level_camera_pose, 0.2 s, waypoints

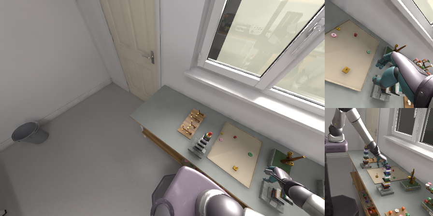R 613 751 63, -1 100 -1, 70 1 71, 33, tips 15 23 124, 23 71 125, 7 72 126, -10 40 66, -22 39 60. Base. Camera 932, 0 80 60, 100 0 0
R653688266499600499570501571033t500500500i500500500m500500500r500500500l500500500 B500500500

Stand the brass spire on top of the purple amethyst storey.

R643701275500600499573501568034
